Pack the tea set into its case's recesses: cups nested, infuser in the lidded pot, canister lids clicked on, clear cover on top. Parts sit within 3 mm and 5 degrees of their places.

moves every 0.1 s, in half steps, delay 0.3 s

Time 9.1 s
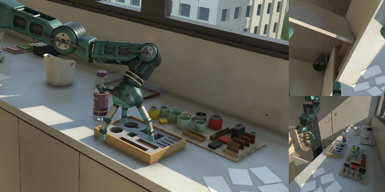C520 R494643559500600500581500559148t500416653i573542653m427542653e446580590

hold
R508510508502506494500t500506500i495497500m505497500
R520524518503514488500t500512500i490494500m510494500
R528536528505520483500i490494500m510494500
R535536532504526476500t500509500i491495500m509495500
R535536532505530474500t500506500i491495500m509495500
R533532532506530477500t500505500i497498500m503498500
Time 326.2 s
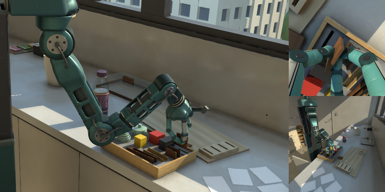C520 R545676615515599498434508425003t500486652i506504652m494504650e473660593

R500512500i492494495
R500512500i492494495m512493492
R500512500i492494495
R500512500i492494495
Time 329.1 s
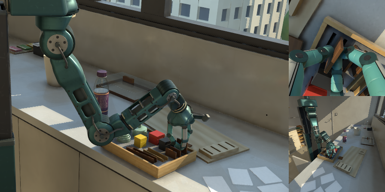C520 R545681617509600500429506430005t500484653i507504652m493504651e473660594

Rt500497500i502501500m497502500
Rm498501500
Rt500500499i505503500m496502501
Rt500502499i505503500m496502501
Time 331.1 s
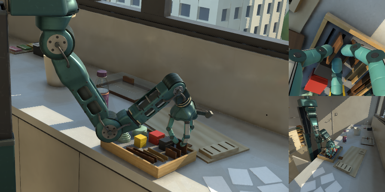C520 R545676616500600500429500430018t500483653i515509652m486508652e479656595

Rt500505500i496498500m504498500
Rt500500499i496498500m501500500
Rt500500499i496497500
Ri495497500m499500500
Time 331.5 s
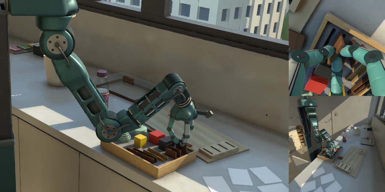C520 R545676616500600500429500430011t500486653i512507652m488507653e479656595

Rt500504498i498499498m504498498
Rt500509496i494496495m509495495
Rt500513494i490494492m514492492
Rt500513494i489493493
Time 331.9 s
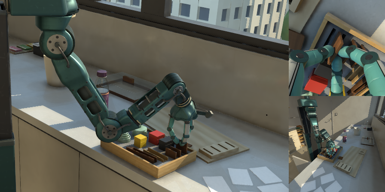C520 R545676616500600500429500430009t500485653i509505653m488507653e479656595

Ri491494494m509494495
Ri490494494m510494494
hold
hold
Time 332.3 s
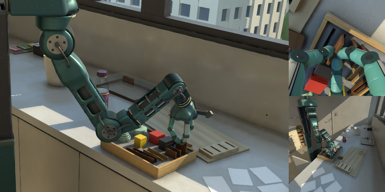C520 R545676616500600500429500430003t500486652i507504650m493504650e479656595

R500496500
R500492500
R495492494
R488498489
R490502490
hold
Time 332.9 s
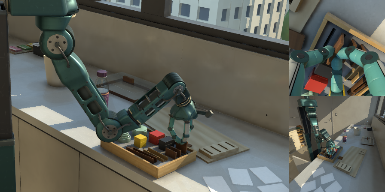C520 R545675616500600500429500430003t500486652i507504650m493504650e480656595

R499502498
hold
hold
hold
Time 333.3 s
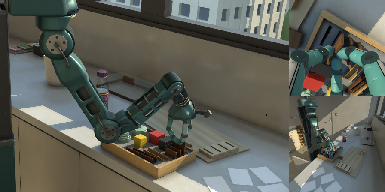C520 R544675615501600500429500430003t500486652i507504650m493504650e478657594

R500500500503500497500
R499502498508500494500
R497502500511500491500
R497500500511500491500
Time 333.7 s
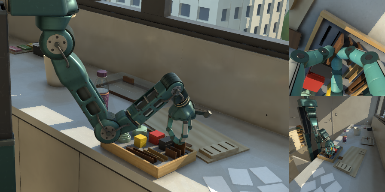C520 R544675615501600500429501430003t500486653i507504650m493504650e478657594

hold
hold
hold
hold
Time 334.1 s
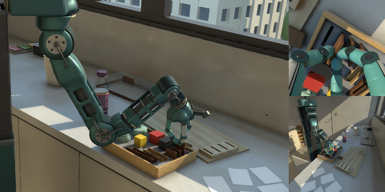C520 R543676615506600507429510430003t500486653i507504650m493504650e474659592

hold
R500502500
hold
hold
hold
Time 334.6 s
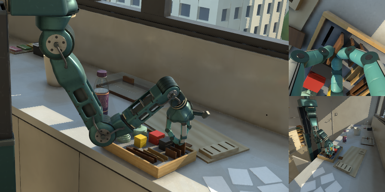C520 R543676615506600507429509430003t500486653i507504650m493504650e474659592

R499500498
hold
R499502498
R500504500
R500508500
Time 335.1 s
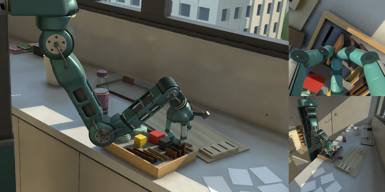C520 R543676615506600507429509430003t500486653i507504650m493504650e474659592

R500508500
R500508500
R500506500
hold
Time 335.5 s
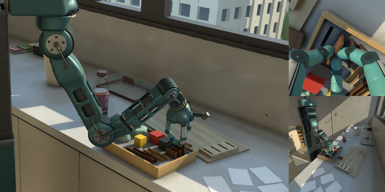C520 R543677615506600507429509430003t500486653i507504650m493504650e474659592

hold
hold
hold
hold
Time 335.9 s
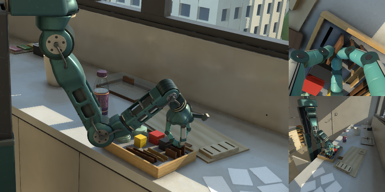C520 R543678615506600507429509430003t500486653i507504650m493504650e473660592

R503504500497500503500
R503508500495500504500
R501512502494498505500
R501512502492500506500
R501512502492500506500
R501510502494500505500
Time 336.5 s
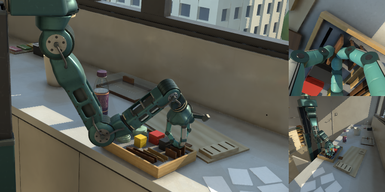C520 R543679615504600505429506430003t500486653i507504650m493504650e474659592

R502510499
R502508499
hold
hold
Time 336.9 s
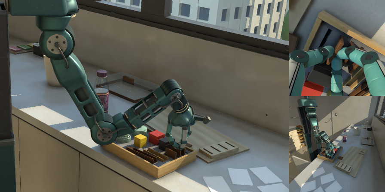C520 R544682615500600500429500430003t500486653i507504650m493504650e476658594

Rt500508496i494496496m506496496
R500500500t500502499i498499499m502499499
Rt500499500i501500500m499500500
Rt500499500i501501500m499501500
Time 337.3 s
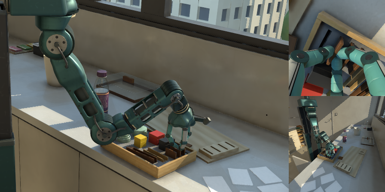C520 R544682615500600500429500430003t500486653i507504650m493504650e475658593

Rt500499500i502501500m498501500
Rt500499500i502501500m498501500
Rt500499499
hold
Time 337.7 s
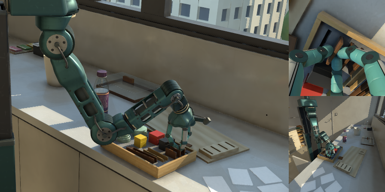C520 R544682615500600500429500430006t500484653i508505651m492505651e475658593

hold
R500498500t500501500
Ri502501500m498501500
Ri503502501m497502501
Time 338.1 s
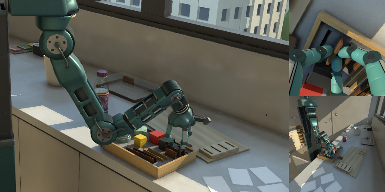C520 R544682615500600500429500430009t500483652i509505651m491505651e475658593

hold
hold
Ri502501501m498501501
R500498500
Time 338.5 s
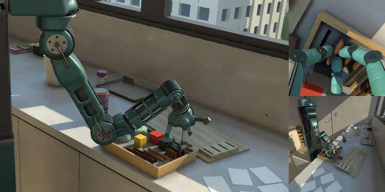C520 R544682615500600500429500430012t500484652i512507651m489507651e475658594

R500496500
R500492500
R500488500
R500484500
R500476500
